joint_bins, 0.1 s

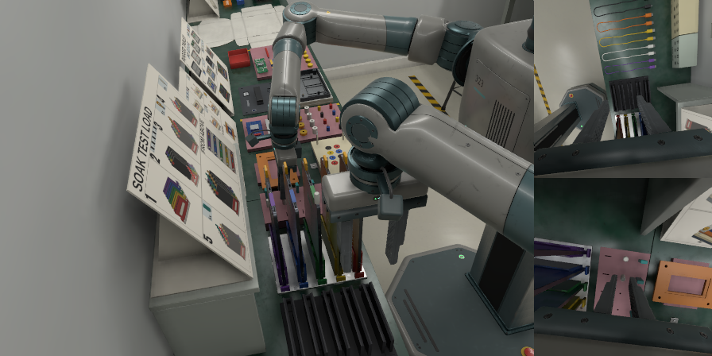R joints 99 35 -108 110 87 -74 78, 588 -162 75, 9 -1 -100, -6 -100 0, 26. L joints 120 53 -94 103 -67 106 -41, 542 325 355, 0 0 -100, 100 -6 0, 60. Torso joints 623. Camera 720 712 893, -8 -75 -65, -97 20 -11

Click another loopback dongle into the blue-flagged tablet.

125 127 127 127 125 130 129 51 128 128 128 128 128 128 128 120 128
